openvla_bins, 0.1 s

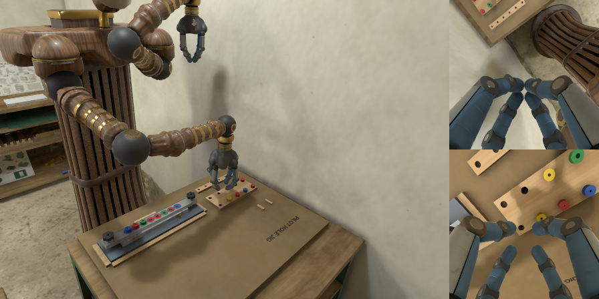R -11 152 1279, -6 89 46, 83 30 -48, 41, tips 0 -30 179, 30 0 179, 0 30 179, -30 0 179. L -147 -414 1308, -4 88 47, -57 36 -74, 10, tips 0 14 179, 14 0 178, 0 -15 179, -14 0 178. Base. Camera 867, 4 -89 -46

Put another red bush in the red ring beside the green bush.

143 126 138 128 135 131 54 128 128 128 128 128 128 128 128 128 128 128 128 128 128 128 128 128 128 13 128 128 128 128 128 128 128 128 128 128 128 128 128 128 128
